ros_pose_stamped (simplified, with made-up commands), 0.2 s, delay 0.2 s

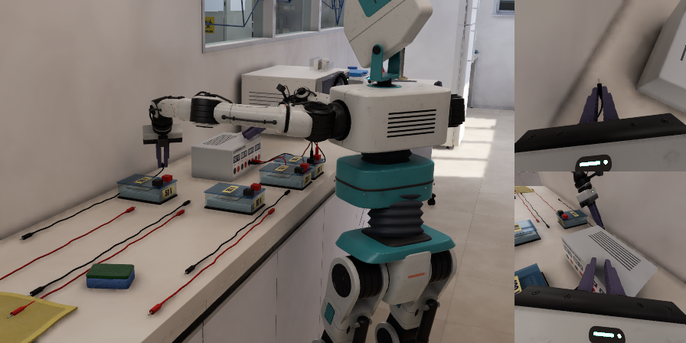R 616 190 1055, 5 87 -50, 100 -6 0, 20. L 623 514 979, 50 -14 -85, -23 -97 2, 10. Base. Camera -1421 1137 1538, 87 -42 -27, -43 -90 1
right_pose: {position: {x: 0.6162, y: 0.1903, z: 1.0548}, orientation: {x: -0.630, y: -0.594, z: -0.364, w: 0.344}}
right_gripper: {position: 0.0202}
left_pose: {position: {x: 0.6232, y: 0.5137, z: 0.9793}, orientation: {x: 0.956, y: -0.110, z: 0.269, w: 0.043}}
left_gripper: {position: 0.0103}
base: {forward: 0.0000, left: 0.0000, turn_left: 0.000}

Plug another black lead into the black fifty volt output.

right_pose: {position: {x: 0.6163, y: 0.1905, z: 1.0548}, orientation: {x: -0.630, y: -0.594, z: -0.364, w: 0.343}}
left_pose: {position: {x: 0.5518, y: 0.4492, z: 0.9931}, orientation: {x: 0.958, y: 0.026, z: 0.280, w: 0.049}}
left_gripper: {position: 0.0000}
base: {forward: 0.0002, left: 0.0002, turn_left: 0.000}
